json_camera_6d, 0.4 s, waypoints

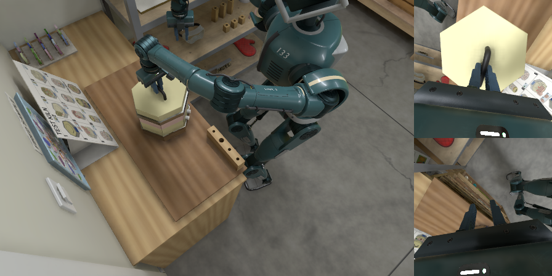R -112 -452 1220, -1 46 89, 100 -6 5, 32. L -185 -186 1028, 0 45 89, -74 61 -30, 12. Base. Camera 1872, 2 -46 -89
{"right": {"position": [-0.112, -0.452, 1.220], "rotation": [-0.076, -0.887, 0.456, 0.997, -0.061, 0.048], "gripper": 0.032}, "left": {"position": [-0.185, -0.186, 1.028], "rotation": [0.677, 0.656, -0.333, -0.736, 0.606, -0.301], "gripper": 0.012}, "base": [0.000, 0.000, 0.000]}

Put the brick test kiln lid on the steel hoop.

{"right": {"position": [-0.112, -0.452, 1.220], "rotation": [-0.076, -0.887, 0.456, 0.997, -0.060, 0.049], "gripper": 0.032}, "left": {"position": [-0.183, -0.186, 1.028], "rotation": [0.676, 0.656, -0.335, -0.736, 0.606, -0.300], "gripper": 0.022}, "base": [0.000, 0.000, 0.000]}
